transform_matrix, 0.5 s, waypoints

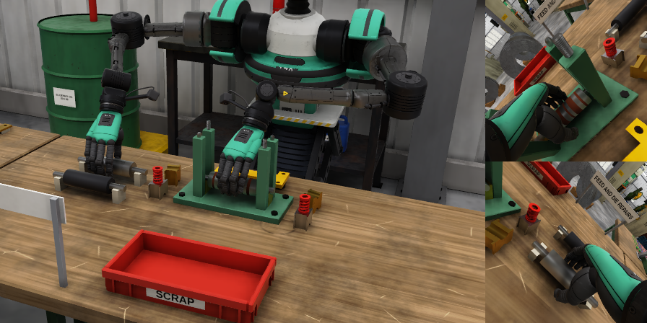R 539 -328 32, 0 0 -100, 98 21 0, 58, tips 15 10 124, 21 83 126, 4 83 125, -12 84 122, -28 86 109. L 540 0 49, -1 0 -100, -98 22 1, 57, tips 15 -11 124, 21 -83 126, 4 -83 125, -13 -83 122, -27 -86 109. Base. Camera 1677 408 637, -87 -30 -40, -34 94 3
right matrix: -0.210 0.978 0.005 0.539 0.978 0.210 0.002 -0.328 0.001 0.005 -1.000 0.032; gripper: 0.058; thumb: 0.015 0.010 0.124; index: 0.021 0.083 0.126; middle: 0.004 0.083 0.125; ring: -0.012 0.084 0.122; little: -0.028 0.086 0.109
left matrix: -0.221 -0.975 -0.007 0.540 -0.975 0.221 0.001 0.000 0.000 0.007 -1.000 0.049; gripper: 0.057; thumb: 0.015 -0.011 0.124; index: 0.021 -0.083 0.126; middle: 0.004 -0.083 0.125; ring: -0.013 -0.083 0.122; little: -0.027 -0.086 0.109
base: 0.000 0.000 0.000

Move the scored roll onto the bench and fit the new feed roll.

right matrix: -0.209 0.978 0.005 0.539 0.978 0.209 0.003 -0.328 0.002 0.005 -1.000 0.032; gripper: 0.033; thumb: 0.015 0.024 0.124; index: 0.021 0.069 0.126; middle: 0.004 0.070 0.125; ring: -0.012 0.070 0.122; little: -0.028 0.071 0.109
left matrix: -0.221 -0.975 -0.005 0.540 -0.975 0.222 -0.001 0.000 0.002 0.005 -1.000 0.050; gripper: 0.031; thumb: 0.015 -0.025 0.124; index: 0.021 -0.069 0.126; middle: 0.004 -0.069 0.125; ring: -0.013 -0.069 0.122; little: -0.027 -0.074 0.110
